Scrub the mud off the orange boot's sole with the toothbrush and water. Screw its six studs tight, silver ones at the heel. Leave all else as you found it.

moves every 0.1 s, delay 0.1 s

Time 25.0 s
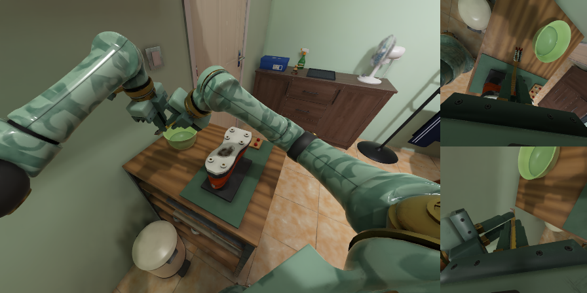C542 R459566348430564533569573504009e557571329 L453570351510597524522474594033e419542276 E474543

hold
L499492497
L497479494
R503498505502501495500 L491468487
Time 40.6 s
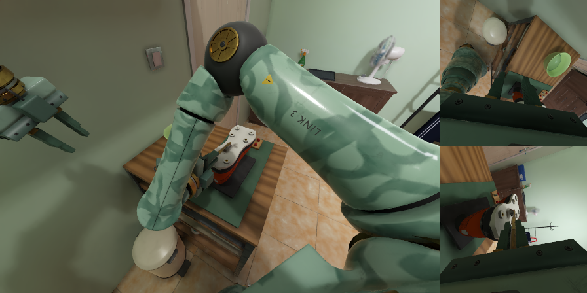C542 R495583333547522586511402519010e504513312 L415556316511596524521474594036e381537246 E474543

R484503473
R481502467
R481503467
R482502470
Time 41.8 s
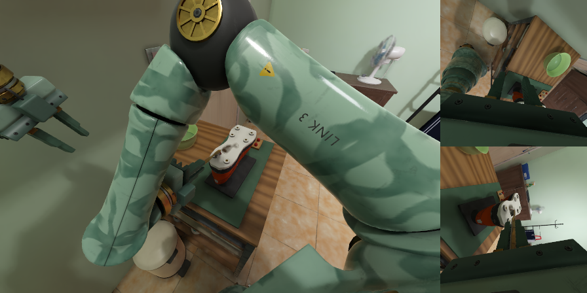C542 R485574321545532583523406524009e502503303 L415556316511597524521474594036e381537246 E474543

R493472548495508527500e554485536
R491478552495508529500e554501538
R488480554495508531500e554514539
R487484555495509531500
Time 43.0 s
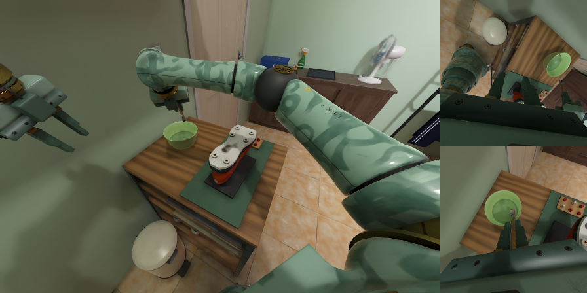C542 R455574384497582557599496511009e526534330 L415556316511597524521474594036e381537246 E474543

R480538519500502510500
R489541510500500505500
R493544506
R496544504
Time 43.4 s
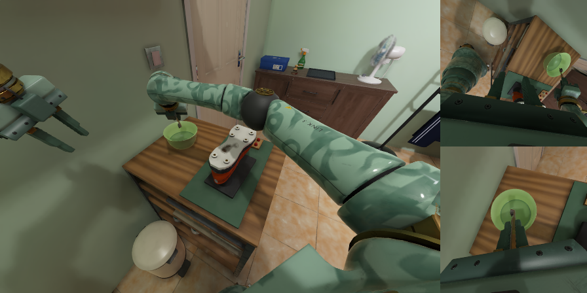C542 R450591391490582557599505509009e521544328 L415556316511597524521474594036e381537246 E474543

R496544504
R496542504e486518490
R497537503
R497528501
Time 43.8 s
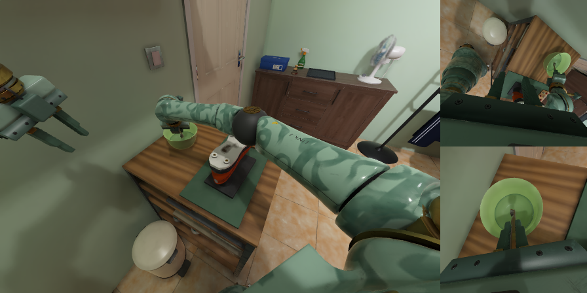C542 R449607394490582557599505509009e517551325 L415556316511597524521474594036e381537246 E474543

R490516493
R486505487
R496500496
R511499509
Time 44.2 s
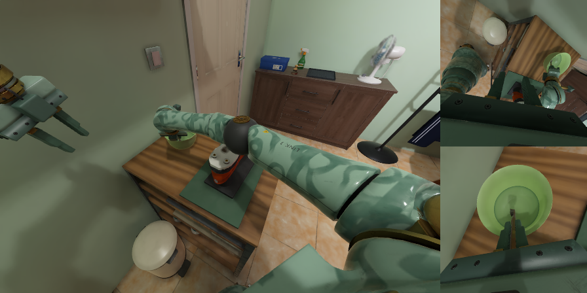C542 R446613391490582557599506510009e512555321 L415556316511597524521474594036e381537246 E474543

R519499516
R517499514
R503499502
R488499489
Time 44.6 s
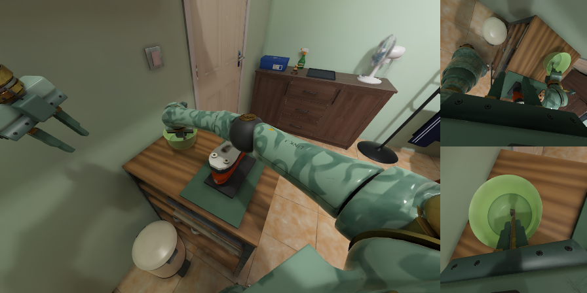C542 R452613397490582557599506509009e515555324 L415556316511597524521474594036e381537246 E474543

R482499483
R484500484
R497500496
R511499509
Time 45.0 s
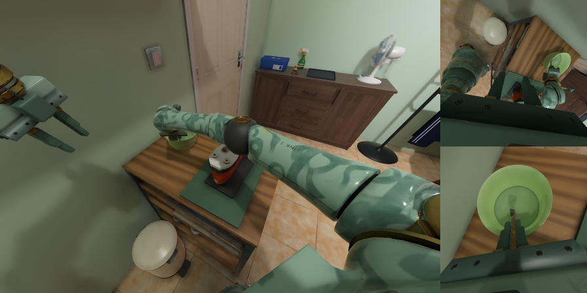C542 R446613391490582557599505510009e512555322 L415556316511597524521474594036e381537246 E474543

R519499517
R517500515
R504500503
R490499490
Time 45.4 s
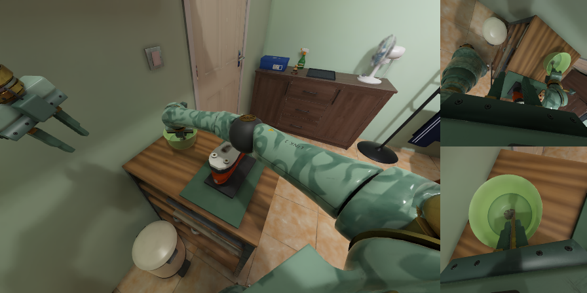C542 R451613396490582557599506510009e515555323 L415556316511597524521474594036e381537246 E474543

R489499489
hold
hold
hold
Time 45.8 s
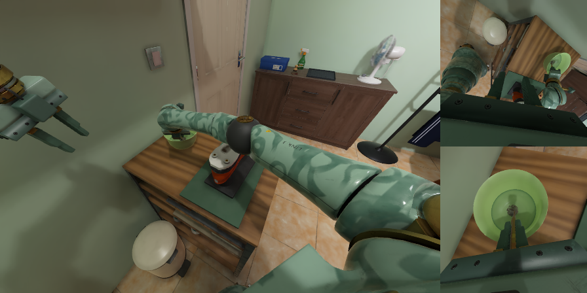C542 R449613394490582557599506510009e513555322 L415556316511597524521474594036e381537246 E474543

hold
hold
R501484497e508489507
R501468495
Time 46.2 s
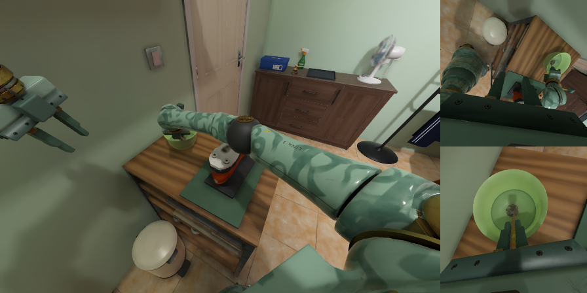C542 R449611393490582557599506510009e515554324 L415556316511597524521474594036e381537246 E474543

R502457493
R502453492
R502452492
R502453491
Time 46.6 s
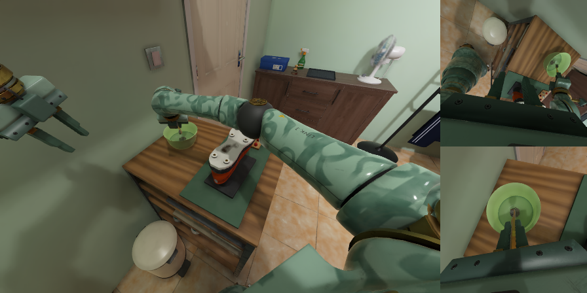C542 R449592391490582557599506510009e521544328 L415556316511597524521474594036e381537246 E474543

R506454489500499498500
R512456485501499494500e512473504
R523460476501497488500e517472505
R534466467502495482500e522474506
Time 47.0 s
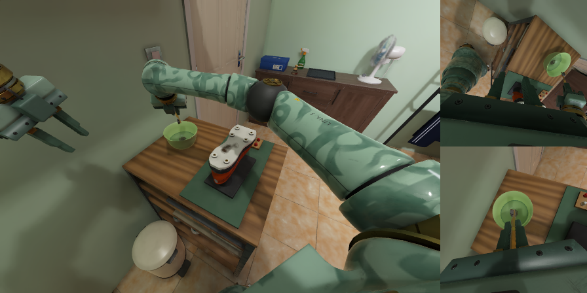C542 R453576385493581558599500511009e524537330 L415556316511597524521474594036e381537246 E474543

R540472463502494478500e523471503
R542475461503494476500
R541480457503494473500
R537488452503493470500
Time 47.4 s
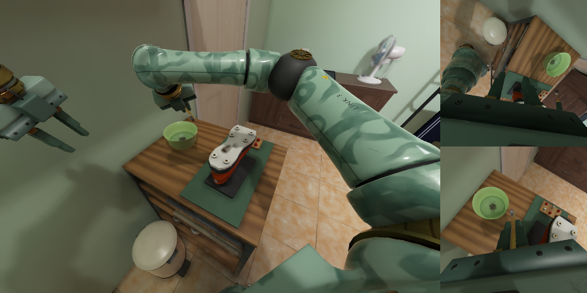C542 R472563367516576563591464521009e536521331 L415556316511597524521474594036e381537246 E474543

R530497448504491467500
R523506446504491465500
R518513446504491463500
R513518446504492464500
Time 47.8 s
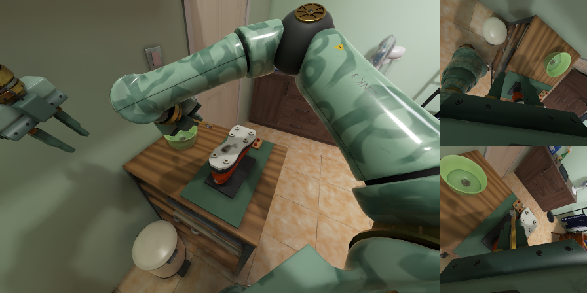C542 R482564348537560571564428528009e531509325 L415556316511597524521475594036e381537246 E474543

R510520450504492466500e440482454
R508520457504493471500e445494456
R506521470503495481500
R503521485501498491500
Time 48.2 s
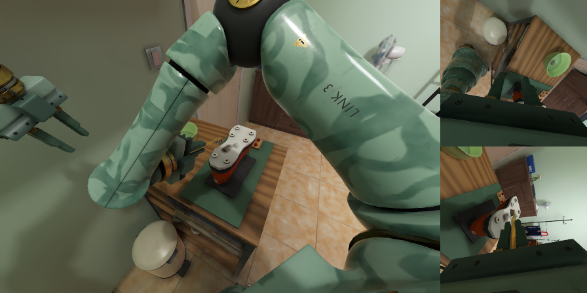C542 R486572329549534580522406527009e508502308 L415556316511597524521474594036e381537246 E474543

R502514495
R501505499500500499500
R500500499
hold
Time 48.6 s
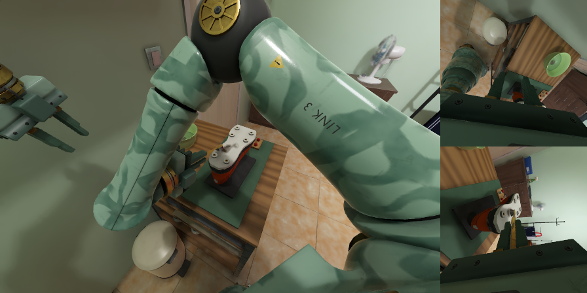C542 R486577326550531581517405526009e502506304 L415556316511597524521474594036e381537246 E474543

hold
hold
hold
R501509501498500501500
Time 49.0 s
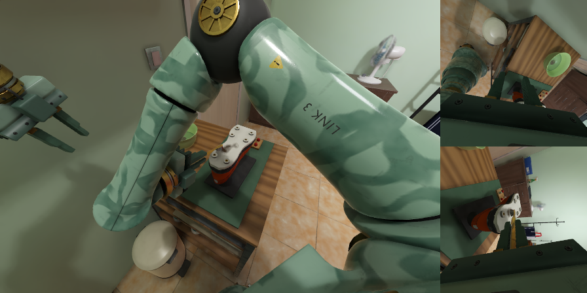C542 R486577326550531581517405526009e502506304 L415556316511597524521474594036e381537246 E474543

R502517504497500502500
R506513510
R510506515
R514505520
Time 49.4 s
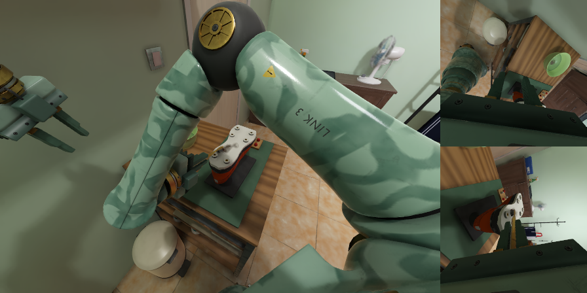C542 R488581330550531581517405526009e503509309 L415556316511596524521474594036e381537247 E474543

R516504521496500502500
R516504519
R514505517e524506522
R505505504
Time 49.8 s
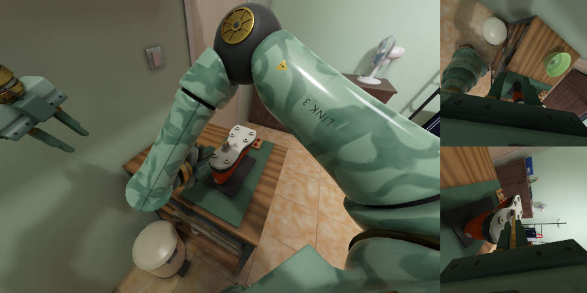C542 R493581337550531581517405527009e509510314 L415556316511596524521474594036e381537247 E474543

R496504490
R490504479
R486503473
R485503473
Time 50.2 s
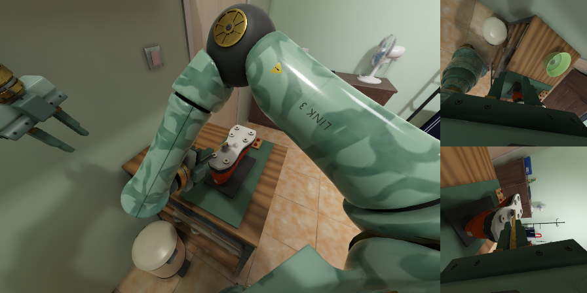C542 R490581332550530581516405526009e505509310 L415556316511597524521475594036e381537246 E474543

R487503478
R497503493
R508503509
R515503520
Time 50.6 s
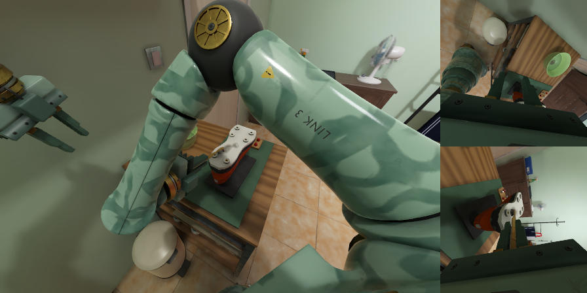C542 R488581328550532581517405527009e502508308 L415556316511596524521474594036e381537247 E474543

R519505525
R519505526e528507527
R516505522
R506505507
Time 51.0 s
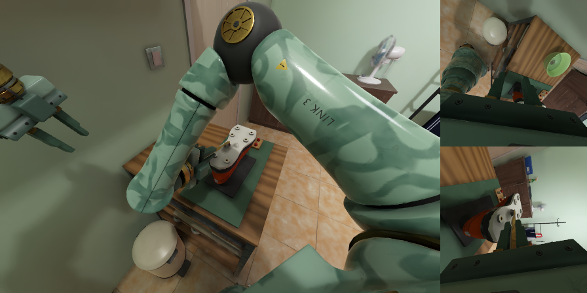C542 R494581336550531581517405526010e510509314 L415556316511596524521474594036e381537246 E474543

R495504489
R487504478
R484503472
R484503471
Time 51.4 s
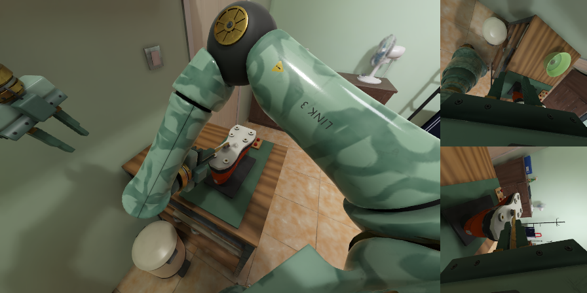C542 R490581330551530581516405526010e504508308 L415556316511597524521474594036e381537246 E474543

R486503475
R497503493
R509503511
R517504523e526504528
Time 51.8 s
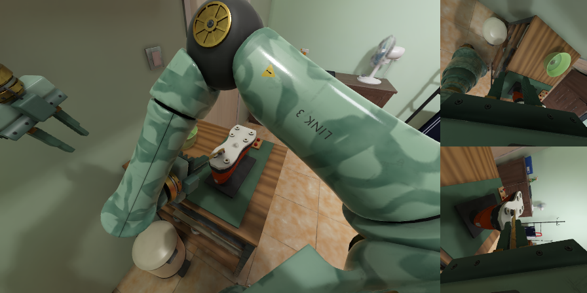C542 R489581327550532581517405527009e502508307 L415555316511596524521474594036e381537247 E474543

R520505528e529506529 Le501503501
R520505528e529506527
R517505525e530506526
R506505507e514505513
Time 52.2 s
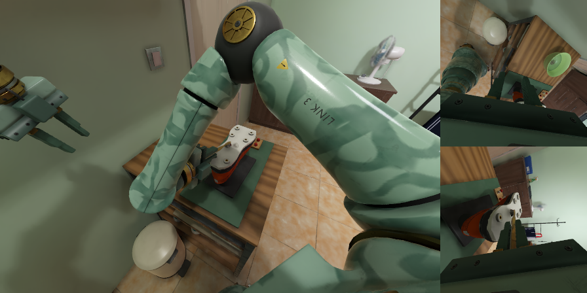C542 R495581336550531581517405526010e508509313 L415556316511596524521474594036e381538247 E474543

R494505487
R486504475
R482502469
R482503468
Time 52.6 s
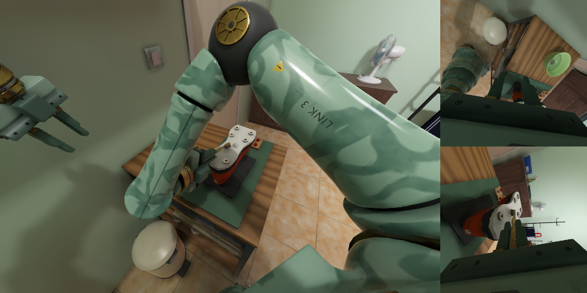C542 R492581331551530581516405526010e506509311 L415556316511597524521475594036e381538246 E474543

R485504473
R496503491
R508503510
R516504521
